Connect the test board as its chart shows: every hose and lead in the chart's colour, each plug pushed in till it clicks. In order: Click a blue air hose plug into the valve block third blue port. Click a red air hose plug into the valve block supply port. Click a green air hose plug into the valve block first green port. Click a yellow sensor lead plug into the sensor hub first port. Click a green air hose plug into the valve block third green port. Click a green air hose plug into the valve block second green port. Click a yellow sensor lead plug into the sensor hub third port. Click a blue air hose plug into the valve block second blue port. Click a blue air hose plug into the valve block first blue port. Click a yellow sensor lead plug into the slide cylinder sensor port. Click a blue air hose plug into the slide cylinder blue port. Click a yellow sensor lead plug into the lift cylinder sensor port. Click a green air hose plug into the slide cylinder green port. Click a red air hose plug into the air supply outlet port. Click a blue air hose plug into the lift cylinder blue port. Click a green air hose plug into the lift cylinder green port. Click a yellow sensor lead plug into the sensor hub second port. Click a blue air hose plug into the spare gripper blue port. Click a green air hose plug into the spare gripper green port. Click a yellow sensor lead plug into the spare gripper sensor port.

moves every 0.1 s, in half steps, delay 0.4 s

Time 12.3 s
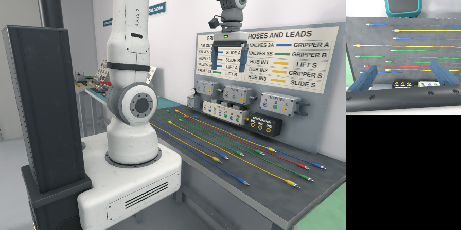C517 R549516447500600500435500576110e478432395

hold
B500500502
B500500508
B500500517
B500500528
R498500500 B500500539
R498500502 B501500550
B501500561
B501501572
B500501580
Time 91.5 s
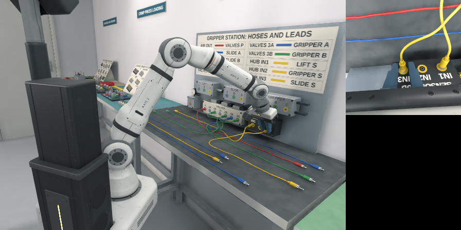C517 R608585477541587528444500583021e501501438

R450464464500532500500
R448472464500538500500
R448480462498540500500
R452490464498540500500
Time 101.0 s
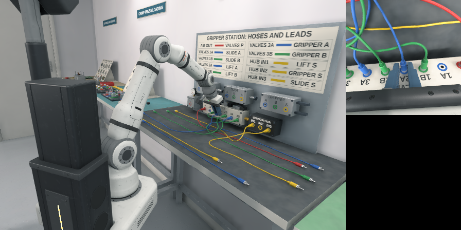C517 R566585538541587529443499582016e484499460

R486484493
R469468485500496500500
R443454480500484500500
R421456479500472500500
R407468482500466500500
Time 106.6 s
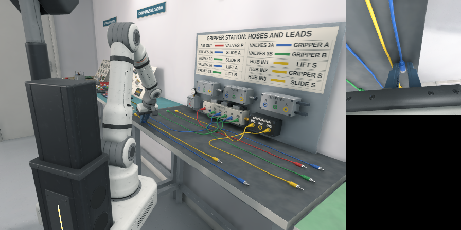C517 R458599540471586542418500443013e457489447

hold
R510480502498504500500
R522458503498508500500
R546446504500520500500
R568450507500532500500
R578460509500538500500
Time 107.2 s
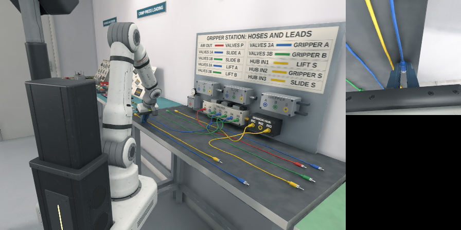C517 R458599540471586541417499444011e457489446

R578470509500538498500
R574476507500538498500
R574480507500538498500
R572484507500538500500
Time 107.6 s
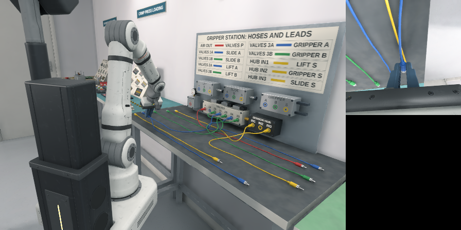C517 R469588541478586545409499458011e457488441

R570486507500538500500
R570488507500540498500
R568488505500540498500
R568490505500538498500
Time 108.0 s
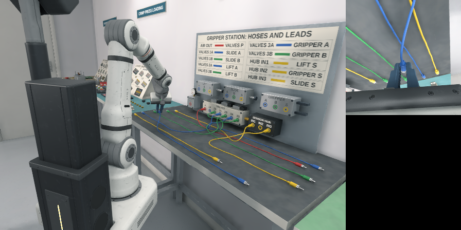C517 R485583542492587549401499485011e458488440

R568490505502538500500
R568490505502538500500
R568490505500538498500
R570492505498538498500
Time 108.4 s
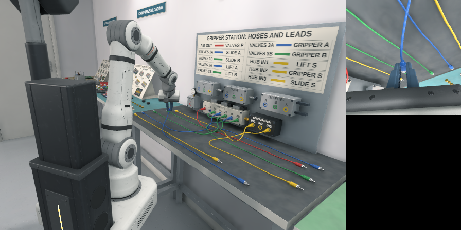C517 R499581544506587550401499513011e460488442

R572492507500538500500
R574492507500538500500
R574494507500540498500
R576498509500540498500
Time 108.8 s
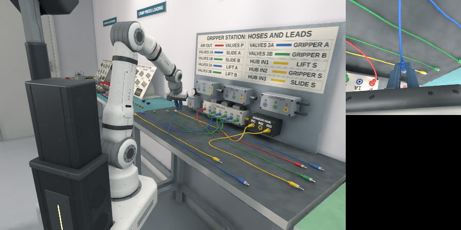C517 R514579545520586546408500540011e463489446

R579504513500538498500
R581518517500536500500
R575532523502534500500
R557538522500522498500
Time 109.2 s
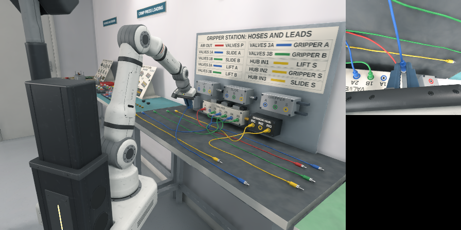C517 R530577546532586539423500564011e468492452

R535534517500508498500
R516520509
hold
R500500500
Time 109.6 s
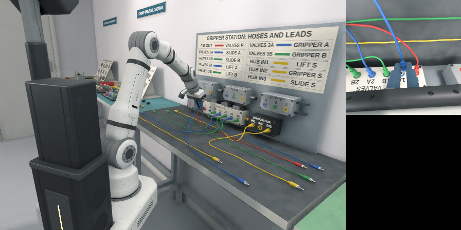C517 R546582550541586530442499581011e476497463

hold
hold
R508496504500502500500
R514494509
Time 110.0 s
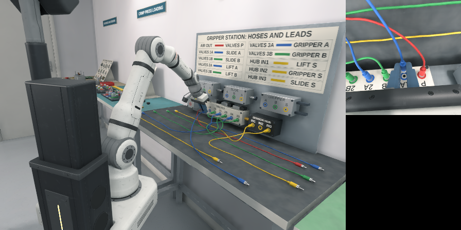C517 R549585552542586529443500582011e478499465

R514496509500502500500
R510498508
R508498504
R508500506
R510500508
